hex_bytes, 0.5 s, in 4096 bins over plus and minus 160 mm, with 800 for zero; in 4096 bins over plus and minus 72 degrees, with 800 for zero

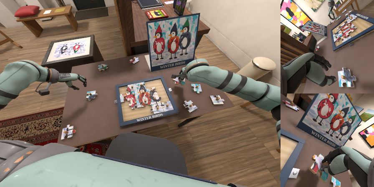R 223 454 351, 0 100 0, 26 0 97, 4, tips 13 32 105, 20 49 105, 5 49 105. L -347 416 292, 0 100 0, -77 0 -64, 26, tips 13 -20 105, 20 -58 106, 5 -59 106. Camera 529, -4 87 50, 100 4 0

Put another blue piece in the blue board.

D1765B80180A7FB421FFF800800800800800800800800800800801800800800800AB8800800800800800800800800800
